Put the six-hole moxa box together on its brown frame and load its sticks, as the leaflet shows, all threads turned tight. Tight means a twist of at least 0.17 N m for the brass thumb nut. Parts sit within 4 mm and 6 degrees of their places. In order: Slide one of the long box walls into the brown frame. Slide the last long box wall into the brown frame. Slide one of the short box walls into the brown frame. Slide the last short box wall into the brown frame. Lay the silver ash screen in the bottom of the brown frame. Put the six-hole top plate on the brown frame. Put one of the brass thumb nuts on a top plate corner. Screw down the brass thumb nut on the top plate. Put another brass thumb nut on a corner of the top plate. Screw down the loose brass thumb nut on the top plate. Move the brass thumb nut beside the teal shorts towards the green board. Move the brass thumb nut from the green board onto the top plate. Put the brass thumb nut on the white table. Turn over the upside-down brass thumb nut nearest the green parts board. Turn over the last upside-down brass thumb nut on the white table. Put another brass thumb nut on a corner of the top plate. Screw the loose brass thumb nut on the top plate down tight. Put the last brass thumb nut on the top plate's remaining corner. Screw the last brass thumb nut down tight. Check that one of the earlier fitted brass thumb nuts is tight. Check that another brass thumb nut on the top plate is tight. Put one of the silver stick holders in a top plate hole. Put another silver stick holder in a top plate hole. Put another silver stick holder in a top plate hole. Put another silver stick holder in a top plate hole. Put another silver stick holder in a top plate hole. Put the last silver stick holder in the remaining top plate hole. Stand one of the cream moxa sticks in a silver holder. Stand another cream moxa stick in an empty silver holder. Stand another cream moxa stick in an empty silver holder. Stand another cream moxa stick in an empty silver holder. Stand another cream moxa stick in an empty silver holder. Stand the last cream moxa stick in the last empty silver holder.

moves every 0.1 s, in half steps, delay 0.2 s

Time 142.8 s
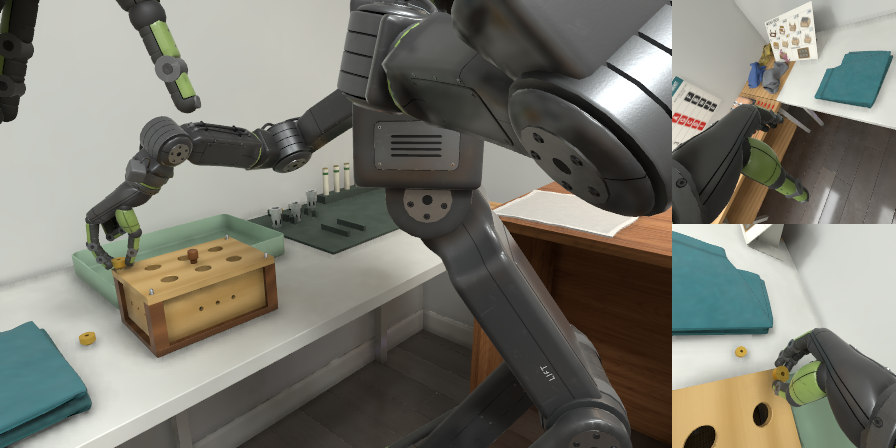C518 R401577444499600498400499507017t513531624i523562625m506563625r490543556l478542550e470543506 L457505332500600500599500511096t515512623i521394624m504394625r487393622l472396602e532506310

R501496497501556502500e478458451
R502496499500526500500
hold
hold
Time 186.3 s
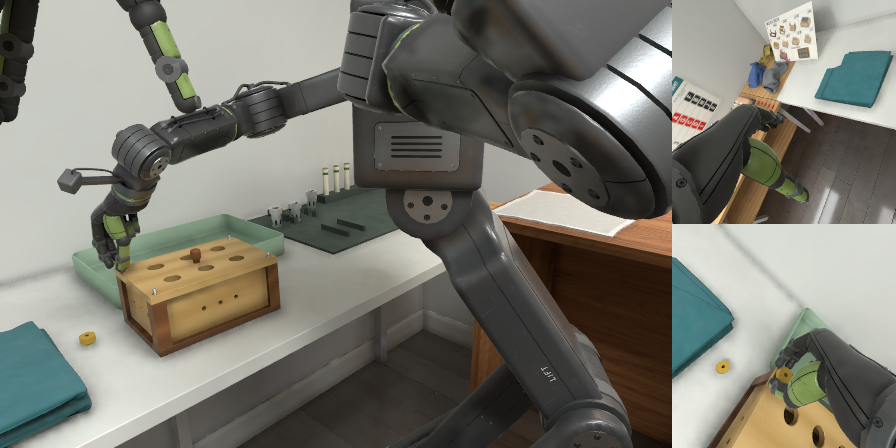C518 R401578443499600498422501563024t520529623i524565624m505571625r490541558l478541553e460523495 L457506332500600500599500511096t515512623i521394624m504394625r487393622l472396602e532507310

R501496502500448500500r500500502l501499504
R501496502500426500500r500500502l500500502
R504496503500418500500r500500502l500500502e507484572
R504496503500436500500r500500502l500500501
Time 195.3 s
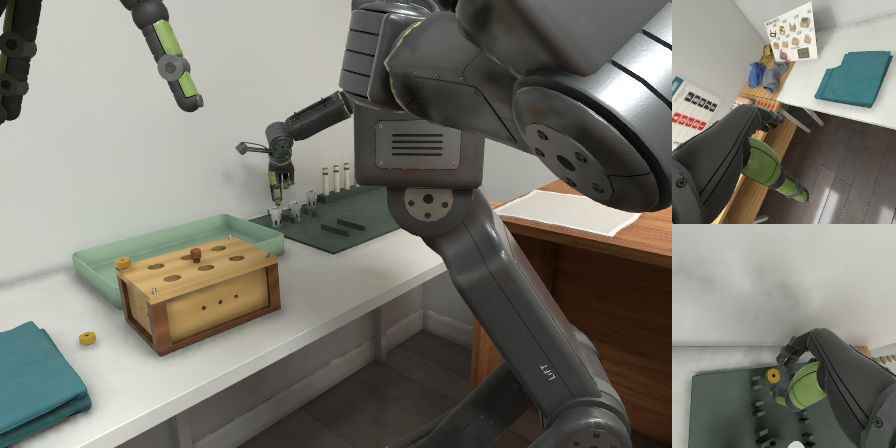C518 R450596601498600499485500599033t515523624i524571625m507570625r490541566l479540559e525516571 L457505333500600500599500511096t515512623i521394624m504394625r487393622l472396602e533506310

R500498500
R500500500
R500512500
R498522501498500501500
R498528501
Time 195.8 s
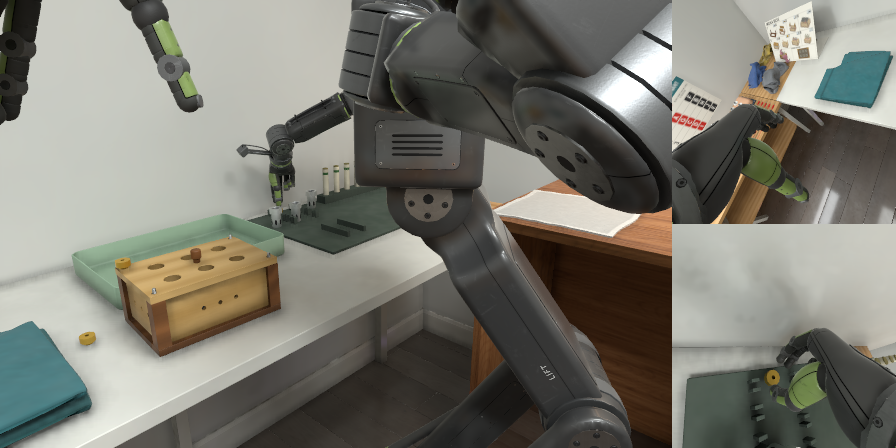C518 R450597602498600500485500599033t515523624i524571625m507570625r490541566l479540559e524516570 L457505333500600500599500511096t515512623i521394624m504394625r487393622l472396602e533506310

R500528500
R502518499
hold
Rt501504500i500499500m500499500
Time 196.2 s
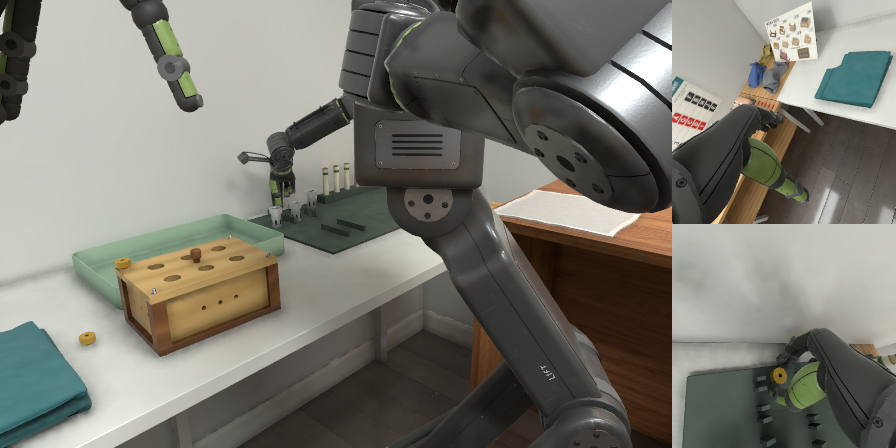C518 R450603602498600499485501599033t515523624i524571625m507570625r490541566l479540559e523519570 L457505333500600500599500511096t515512623i521394624m504394625r487393622l472396602e533506310

Rt501510499i500496500m499495499r500500497l500500498
Rt502517496i499493499m499492498
Rt502517495i499492498m499492497r500500497l500500497
Rt501513496i499492498m500493498r500500497
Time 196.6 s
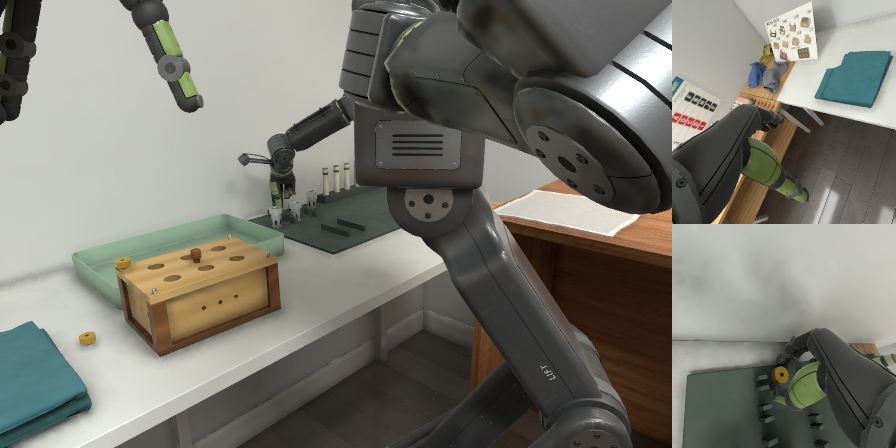C518 R450603602497600499485501599029t515525624i524569625m506569625r490541565l479540559e522519569 L457505332500600500599500511096t515512623i521394624m504394625r487393622l472396602e533506310

Rm500493498r500500497l501501498
Rt500510497r500500497l501501498
Rt500512497m500493498r500500497l500501498
Ri499492498l500500498
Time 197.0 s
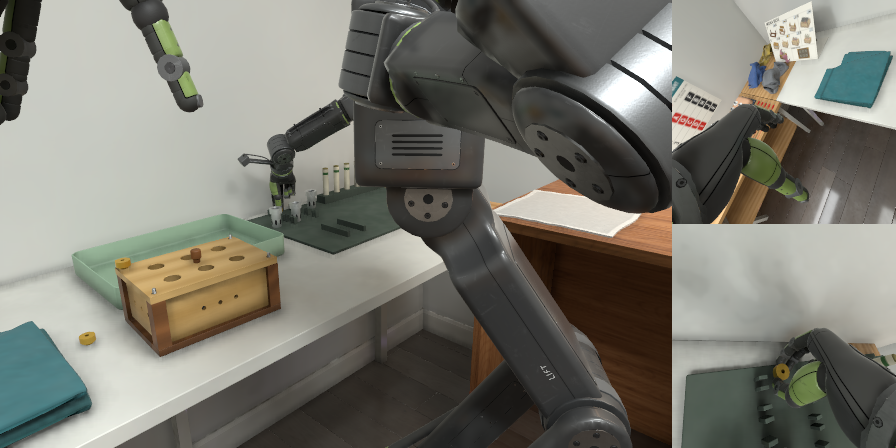C518 R450603602498600499485501599017t516533622i523566625m506564624r490540561l479540556e522519569 L457505333500600500599500511096t515512623i521394624m504394625r487393622l472396602e533506310

Rr500501497l500500498
hold
R499496498t501513496m500492498l500501498
R498476496
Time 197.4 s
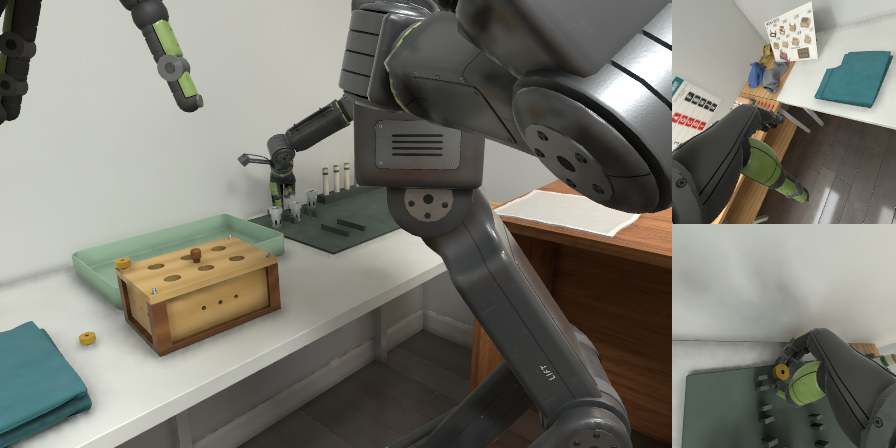C518 R450603602498600499485501599017t516533623i523565625m506564624r490541558l479541553e522519569 L457505333500600500599500511096t515512623i521394624m504394625r487393622l472396602e533506310

R498454492500498500500t501514496i499492498r499501499
R495440467500488500500
R492438437500478500500
R488444417500472500500
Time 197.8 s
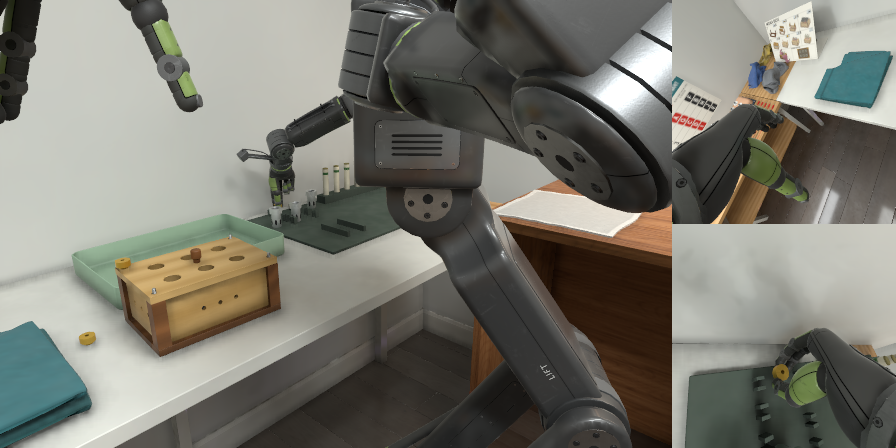C518 R449598601498600499485501599017t515532623i523565625m506564625r490542557l478542551e524517570 L457505333500600500599500511096t515512623i521394624m504394625r487393622l472396602e533506310

R486454409500468500500
R484462403500466500500e506484504
R485468401499466498500
R485472401497466499500
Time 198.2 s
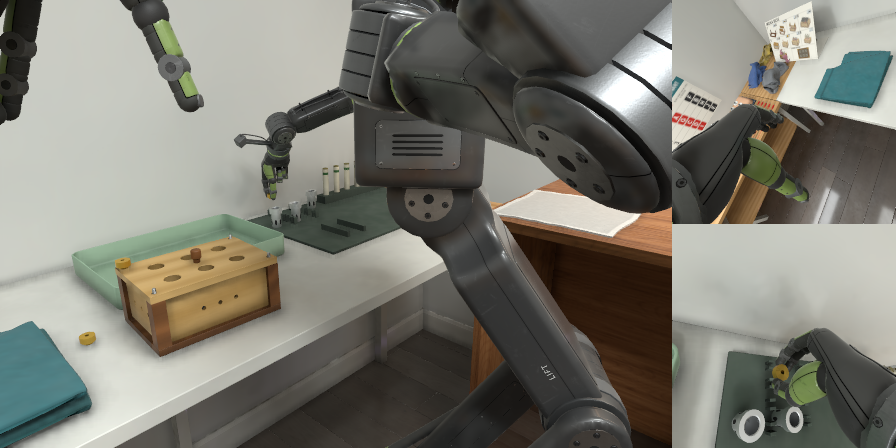C518 R447586584497600499465500594017t515532623i523565625m506564625r490542556l478542551e529513572 L457505333500600500599500511096t515512623i521394624m504394625r487393622l472396602e533506310

R485476401497464499500
R486478398500464500500
R485478396500464500500
R486480398498464501500
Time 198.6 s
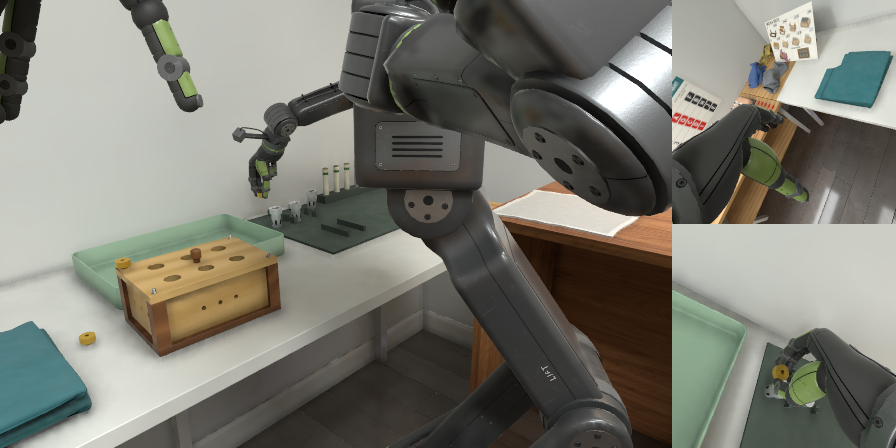C518 R444580562498600499442500581017t515532623i523565625m506564625r490542556l478542551e528512572 L457505333500600500599500511096t515512623i521394624m504394625r487393622l472396602e532507310

R484482399498466501500e463504493
R486484398499466498500e456504493
R484484399499464498500e452510488
R485486401500464500500e450514484
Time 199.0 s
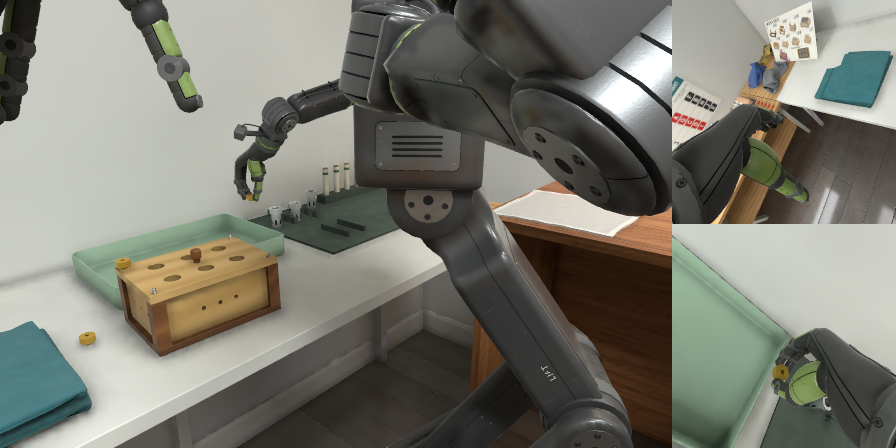C518 R441576539498600499422499563017t515532623i523565625m506564625r490542556l478542551e522513571 L457505332500600500599500511096t515512623i521394624m504394625r487393622l472396602e532507310

R486484398498464501500e443510479
R485486396498464501500e439510476
R486488398500464500500e438512473
R486490400500464500500e435508467
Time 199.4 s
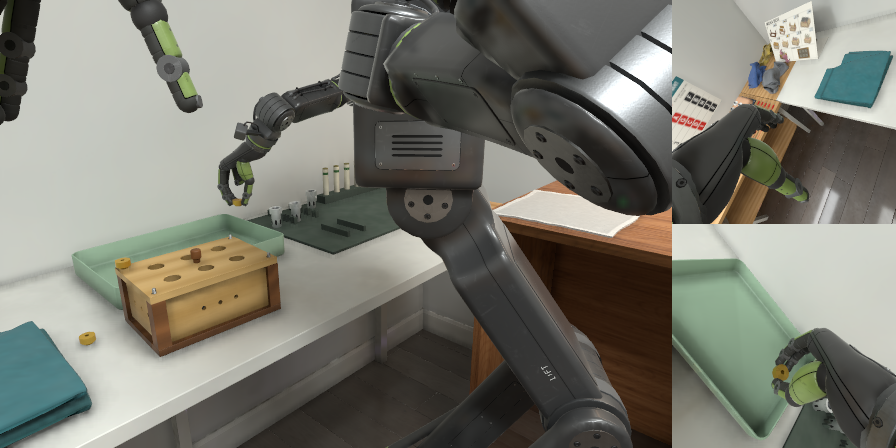C518 R438572517499600499408499539017t515532623i523565625m506564625r490542556l478542551e510515567 L457505332500600500599500511096t515512623i521394624m504394625r487393622l472396602e532507310

R486490398498464501500
R486490398498464501500m500492496r500501499
R484490399498466501500
R485492401500466500500e435502449
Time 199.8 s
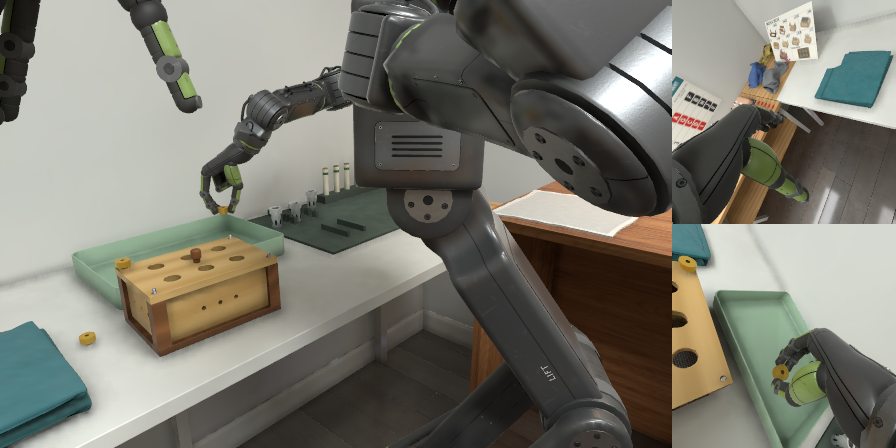C518 R435570494499600498401499513017t515532623i523565625m506564625r490542556l478542551e496518560 L457505332500600500599500511096t515512623i521394624m504394625r487393622l472396602e532507310

R486492398500464500500e436496447
R486494400498464501500
R488496399498464501500
R486496400498464501500
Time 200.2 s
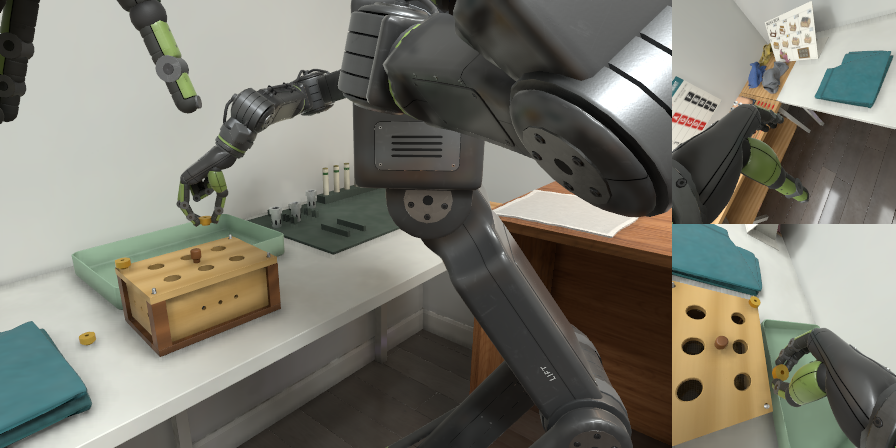C518 R432569471499600499401499486017t515532624i523564625m506563624r490543556l478542551e481519549 L457505332500600500599500511096t515512623i521394624m504394625r487393622l472396602e532507310

R486498398498464501500e450494431
R486500400498464501500e456496428
R486502400500464500500e460500424
R487508402498466501500e466504421
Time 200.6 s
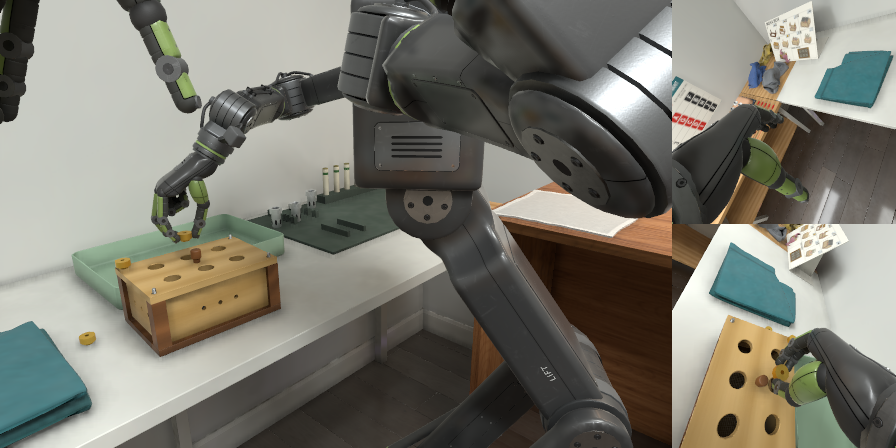C518 R429568448500600498409499459017t515532624i523564625m506563624r490543556l478542551e470519534 L457505332500600500599500511096t515512623i521394624m504394625r487393622l472396602e532507310

R487514406498468501500e471504423
R492522428498474501500
R495522453498482501500
R498514479
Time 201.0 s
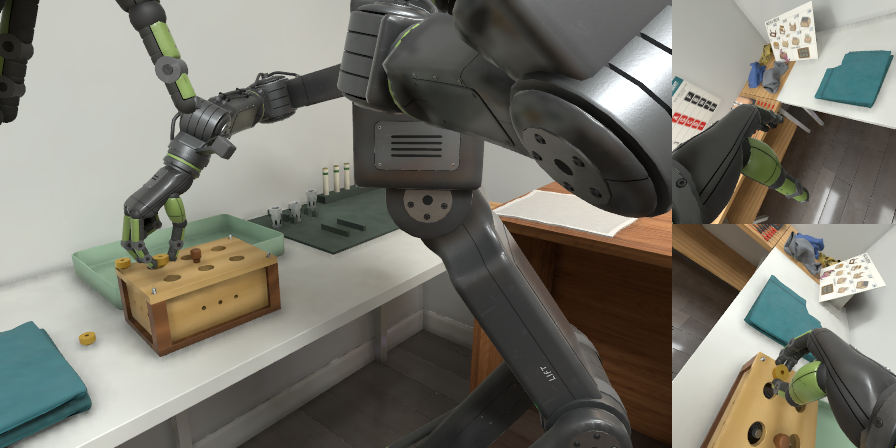C518 R426571425500600498423499437017t515532624i523564625m506563624r490543556l478542551e462519517 L457506332500600500599500511096t515512623i521394624m504394625r487393622l472396602e532507310

R502504495498498501500
R502500504
hold
R501498502t501512496i499495499m500494498
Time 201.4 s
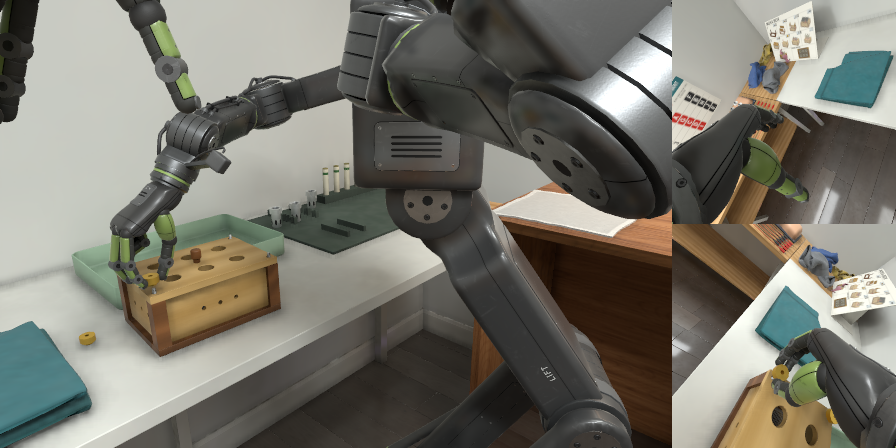C518 R425574418500600498428498430017t515532624i523564625m506563624r490543556l478542551e461521512 L457505332500600500599500511096t515512623i521394624m504394625r487393622l472396602e532506310

R498492501500492500500t500504499i500498500m500498500
R496486502500484500500t500499500i500501500m500501500
R495484503500476500500t500497500i500503500m500503500
R495488503500470500500t500495500i500505500m500505500
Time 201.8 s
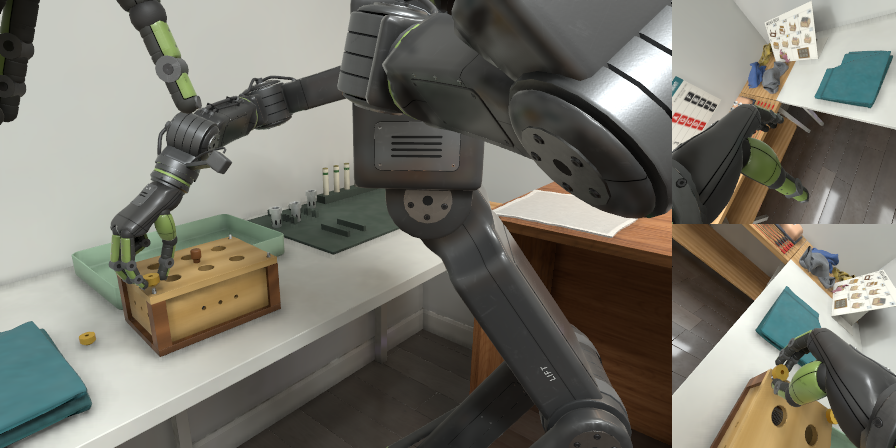C518 R425574418500600498430498429018t515532624i524565625m506564625r490543556l478542551e461521512 L457506332500600500599500511096t515512623i521394624m504394625r487393622l472396602e532507310

R494490501501468502500t500492500i500507500m500507500r500499504l500499504
R493492499500468500500i500504500r500499503l500499503
R495494498500468500500r500498506l501498506
R496496500498468501500l500499503e496494493
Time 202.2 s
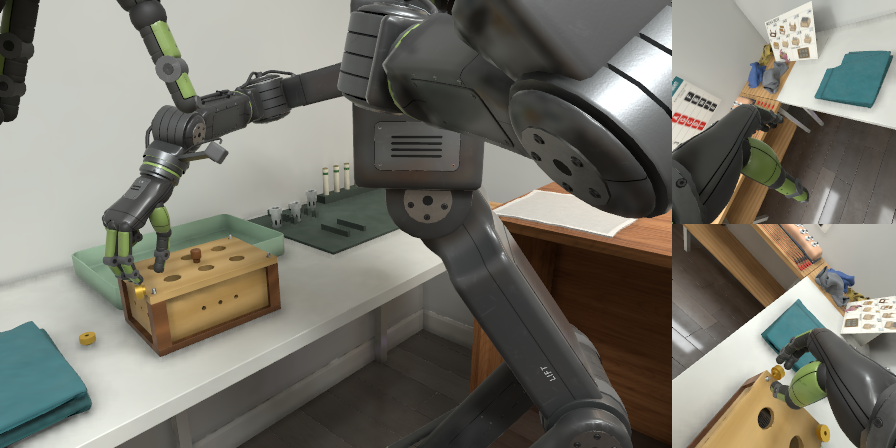C518 R423571419500600498446498416029t515526624i524570625m506569625r490542557l478541552e461518512 L457505332500600500599500511096t515512623i521394624m504394625r487393622l472396602e532507310

R496502502498474501500l500500503
R496504502500482500500r500500502l500500502
Rr500500502
R503500501r500500502
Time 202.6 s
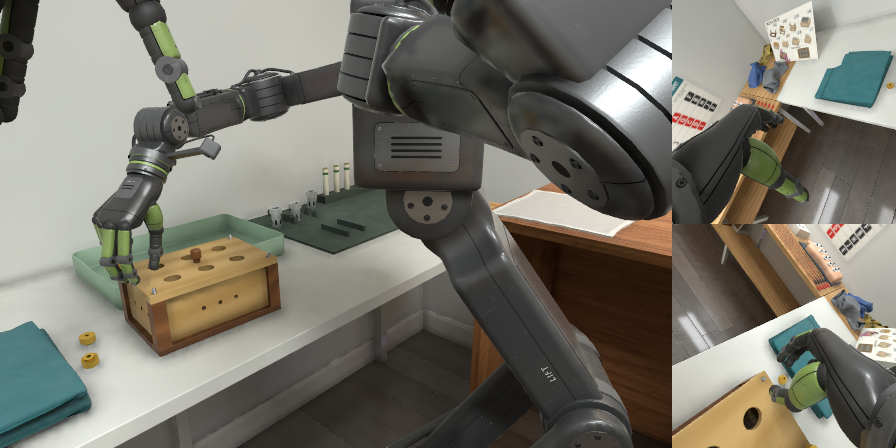C518 R421571418499600498466498406035t515522624i524572625m506572625r490540562l478540557e460517511 L457506332500600500599500511096t515512623i521394624m504394625r487393622l472396602e532507310

Rr500500502l501500501
Rr500500502
R505498502
R525490506500502500500
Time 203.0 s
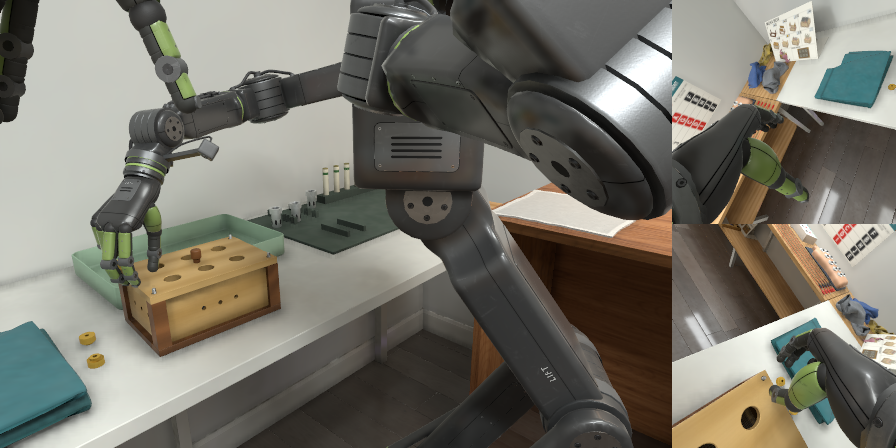C518 R421572418500600498470498405035t515522624i524572625m506572625r490540565l479539559e460518510 L457505332500600500599500511096t515512623i521394624m504394625r487393622l472396602e532507310

R549480509500504500500
R567476509500510500500
R563480507500516500500
R505500497500518500500
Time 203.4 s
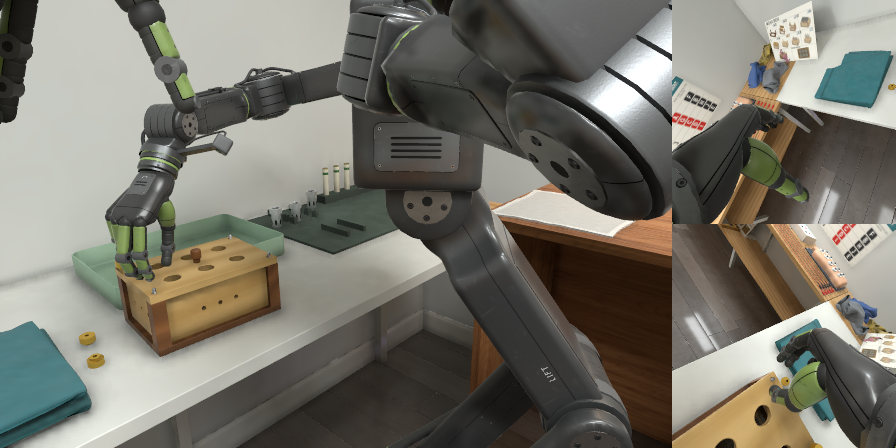C518 R428569419500600498467498405035t515522624i524572625m506572625r490540566l479540559e461517514 L457506332500600500599500511096t515512623i521394624m504394625r487393622l472396602e532507310

R439520485502516499500
R410536480502510499500
R408544481500506500500
R414552484498506501500e495524436
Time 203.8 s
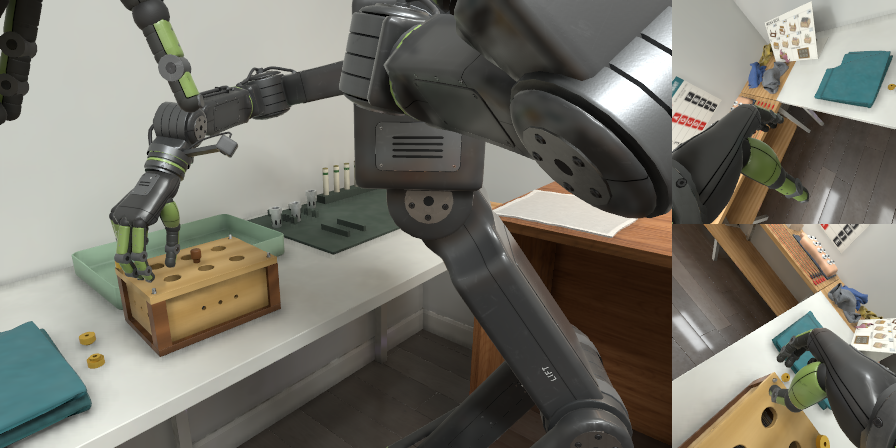C518 R422572417500600499456499410035t515522624i524572625m506572625r490540566l479540559e460518510 L457505332500600500599500511096t515512623i521394624m504394625r487393622l472396602e532507310

R424560486498506501500
R437570489
R451580491499502503500
R469572495
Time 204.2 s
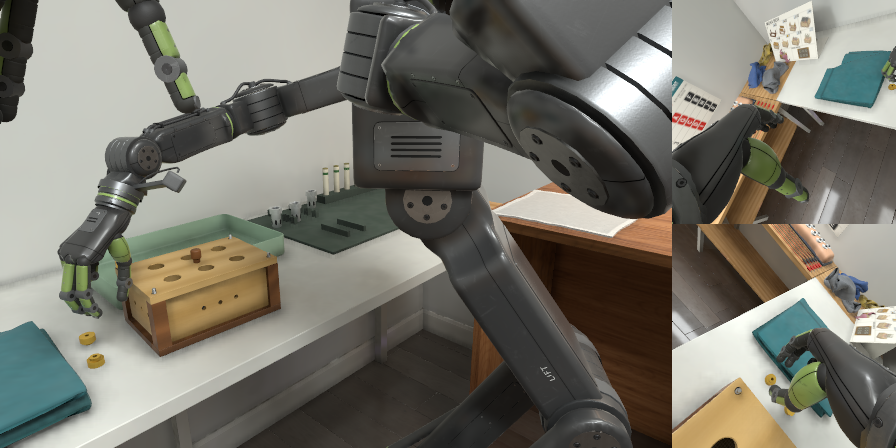C518 R407584414501600499452499412035t515522624i524572625m506572625r490540566l479540559e460522499 L457505332500600500599500511096t515512623i521394624m504394625r487393622l472396602e532506310

R488554499
R498530501
hold
R501498502
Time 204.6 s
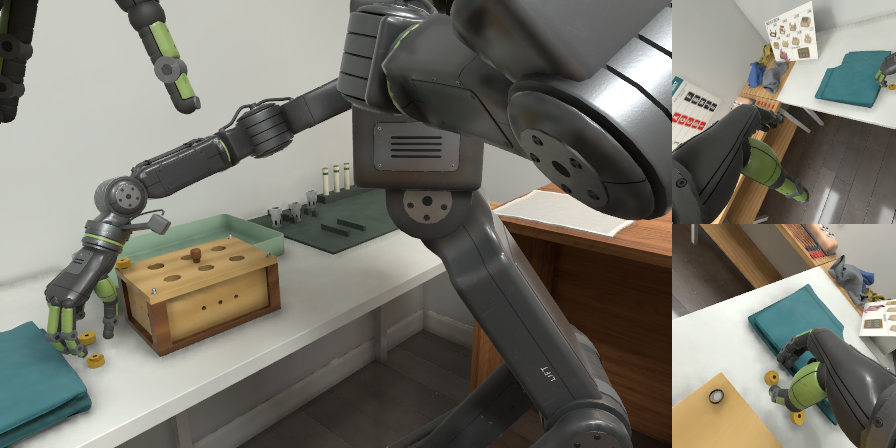C518 R401598413500600499452499413035t515522624i524572625m506572625r490540566l479540559e463531487 L457506332500600500599500511096t515512623i521394624m504394625r487393622l472396602e532507310

hold
R501492502
R501470502
R502442504
R504418509500502500500e480452532
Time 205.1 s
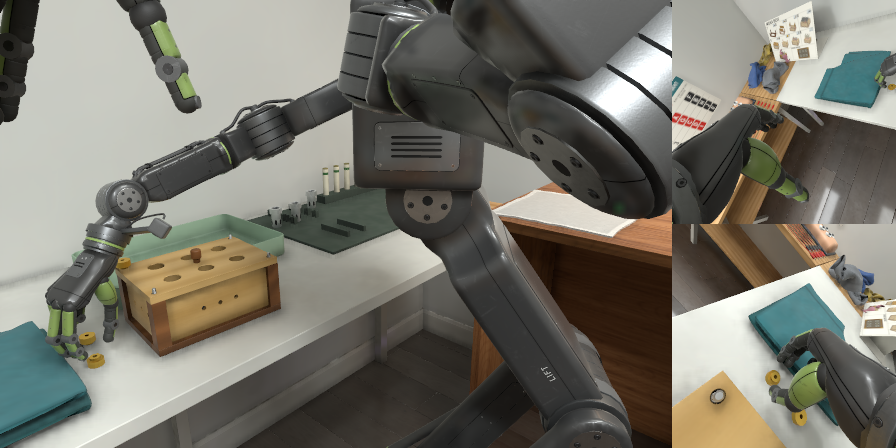C518 R400598412500600498451498413035t515522624i524572625m506572625r490540566l479540559e463532486 L457506332500600500599500511096t515512623i521394624m504394625r487393622l472396602e532507310

R507408519
R519424548500506500500
R530446579500512500500
R536464596499514498500
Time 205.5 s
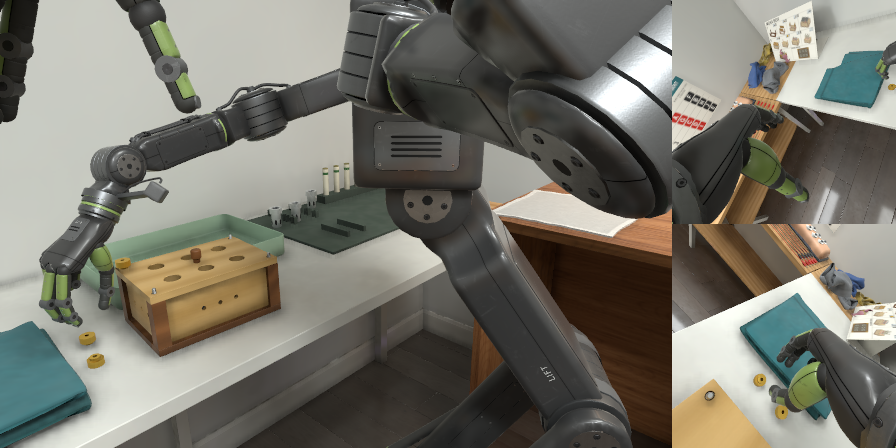C518 R401582414499600498451498413035t515522624i524572625m506572625r490540566l479540559e460523494 L457505332500600500599500511096t515512623i521394624m504394625r487393622l472396602e532506310

R539476597499514498500e521478601
R541482598499514498500
R542486600501514497500
R544488599502516499500
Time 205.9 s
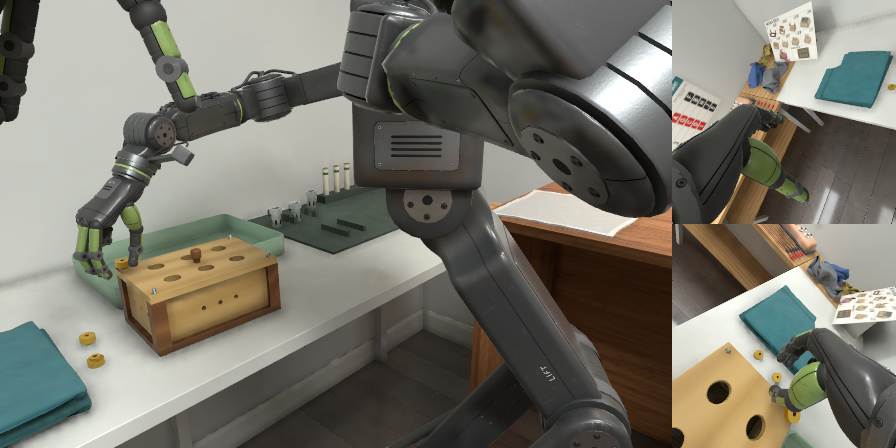C518 R408573433499600498443498418035t515522624i524572625m506572625r490540566l479540559e462517518 L457505333500600500599500511096t515512623i521394624m504394625r487393622l472396602e532507310

R543490597500516500500
R544492599499516498500e555484580
R545492596501514497500e562486576
R547494595502514499500e569490573
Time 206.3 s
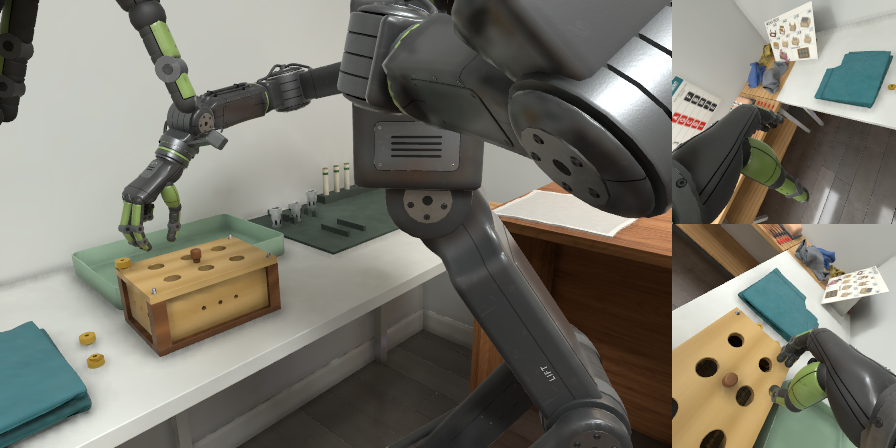C518 R417571454498600498433498425035t515522624i524572625m506572625r490540566l479540559e472515539 L457506332500600500599500511096t515512623i521394624m504394625r487393622l472396602e532507310

R548496594502516499500e573490567
R549496596499516498500
R550496593499514498500
R553498594500516500500
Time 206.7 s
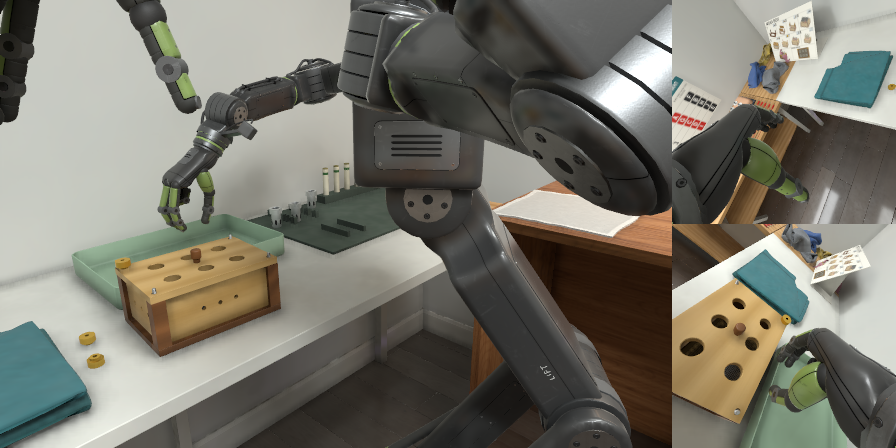C518 R427570475499600499425498434035t515522624i524572625m506572625r490540566l479540559e488512556 L457506332500600500599500511096t515512623i521394624m504394625r487393622l472396602e532507310

R552498593502516499500
R552498593501516497500
R554498592499516498500
R557498590500516500500
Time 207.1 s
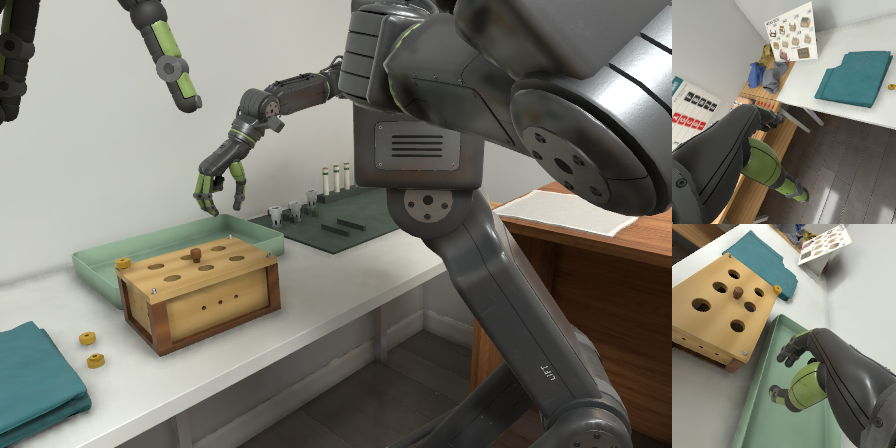C518 R438569496498600499418498443035t515522624i524572625m506572625r490540566l479540559e508510567 L457505332500600500599500511096t515512623i521394624m504394625r487393622l472396602e532507310

R558500587500516500500
R558502587500516500500
R558502587502516499500
R560502586501518497500
